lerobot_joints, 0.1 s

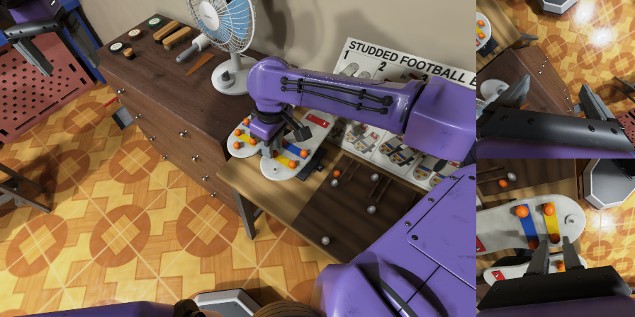R joints 100 66 69 111 -63 -92 27, 469 -295 178, 0 0 -100, -69 72 0, 28. L joints 140 -3 23 62 17 -97 51, 589 100 416, 0 0 -100, 0 100 0, 94. Torso joints 811. Base. Camera 111 -238 681, 56 5 -83, -10 -99 -13
{"right_j1.pos": 99.9, "right_j2.pos": 66.1, "right_j3.pos": 68.9, "right_j4.pos": 110.6, "right_j5.pos": -63.0, "right_j6.pos": -92.1, "right_j7.pos": 27.5, "right_grip.pos": 30, "left_j1.pos": 140.4, "left_j2.pos": -3.2, "left_j3.pos": 22.7, "left_j4.pos": 61.5, "left_j5.pos": 17.3, "left_j6.pos": -96.6, "left_j7.pos": 51.0, "left_grip.pos": 100, "t1.pos": 811.0, "forward.pos": 0.0, "left.pos": 0.0, "turn_left.pos": 0.0}

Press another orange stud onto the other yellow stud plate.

{"right_j1.pos": 104.9, "right_j2.pos": 68.8, "right_j3.pos": 69.6, "right_j4.pos": 111.2, "right_j5.pos": -57.1, "right_j6.pos": -98.4, "right_j7.pos": 27.4, "right_grip.pos": 30, "left_j1.pos": 140.5, "left_j2.pos": -3.2, "left_j3.pos": 22.7, "left_j4.pos": 61.6, "left_j5.pos": 17.3, "left_j6.pos": -96.6, "left_j7.pos": 51.1, "left_grip.pos": 100, "t1.pos": 810.9, "forward.pos": -0.1, "left.pos": 0.1, "turn_left.pos": 0.0}
